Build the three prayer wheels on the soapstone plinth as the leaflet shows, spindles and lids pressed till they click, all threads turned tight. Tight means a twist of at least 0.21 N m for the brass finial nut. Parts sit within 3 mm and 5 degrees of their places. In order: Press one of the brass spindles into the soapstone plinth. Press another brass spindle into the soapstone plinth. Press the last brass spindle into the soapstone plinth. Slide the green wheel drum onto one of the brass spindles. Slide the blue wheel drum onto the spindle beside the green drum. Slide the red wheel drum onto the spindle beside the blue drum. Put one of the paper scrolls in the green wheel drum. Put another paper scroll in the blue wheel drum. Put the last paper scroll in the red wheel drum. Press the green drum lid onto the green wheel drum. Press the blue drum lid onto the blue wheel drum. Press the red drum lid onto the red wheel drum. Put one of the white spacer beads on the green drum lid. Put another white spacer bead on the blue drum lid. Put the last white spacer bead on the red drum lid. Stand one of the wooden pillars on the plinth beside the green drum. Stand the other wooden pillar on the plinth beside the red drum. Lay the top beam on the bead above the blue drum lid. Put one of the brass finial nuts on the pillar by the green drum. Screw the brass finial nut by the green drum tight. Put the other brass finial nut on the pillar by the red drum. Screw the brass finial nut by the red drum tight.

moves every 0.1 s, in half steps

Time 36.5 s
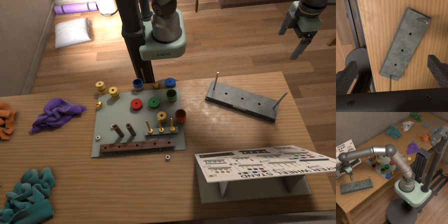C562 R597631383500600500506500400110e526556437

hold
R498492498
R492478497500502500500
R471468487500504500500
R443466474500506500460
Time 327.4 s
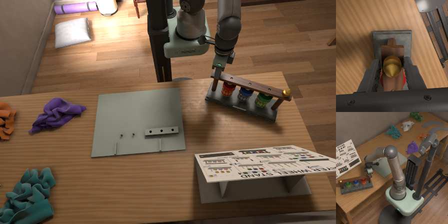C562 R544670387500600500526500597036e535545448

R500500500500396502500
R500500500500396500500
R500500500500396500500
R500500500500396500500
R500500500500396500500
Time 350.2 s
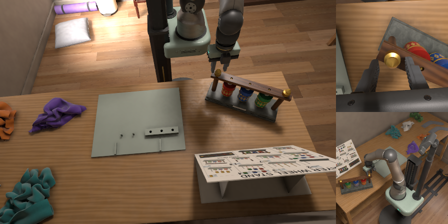C562 R544663386500600499599500511040e542546456

R500430500e511498551
R500430500e531506551
R500430502e551514549
R500438502e554516539
R500456500e543514524
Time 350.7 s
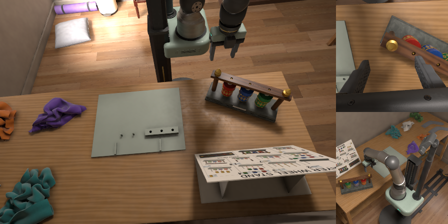C562 R544644387501600499599500511070e551547469

R500478500e525510509
R500492500
hold
hold
hold
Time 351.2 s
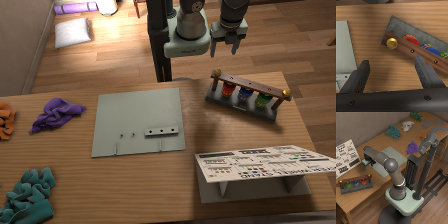C562 R544641387500600500599500511070e554549470

hold
hold
hold
hold
hold
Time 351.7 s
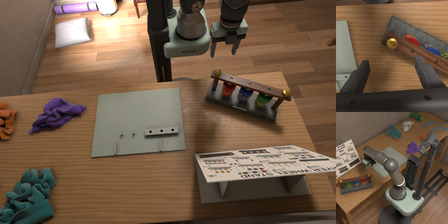C562 R544641387500600500599500511070e554549470

done
